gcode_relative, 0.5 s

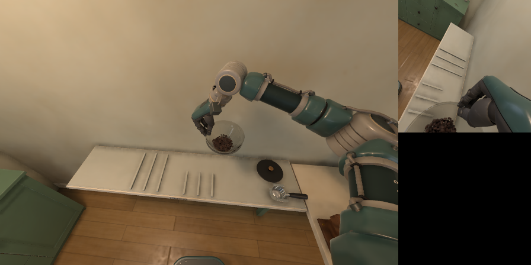R 504 -33 1206, -8 -23 -97, 34 91 -24, 0, tips 15 42 124, 21 53 126, 5 52 124, -13 47 121, -28 50 110. Base. Head 0 47. Camera 134 -5 1604, 68 0 -73, 0 -100 0

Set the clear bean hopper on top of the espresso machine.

G91 G1 X-0.3 Y-0.1 Z0.1 A0.0 B0.0 C0.0 S0.6
M100 (base) 37.0 84.2 8.1
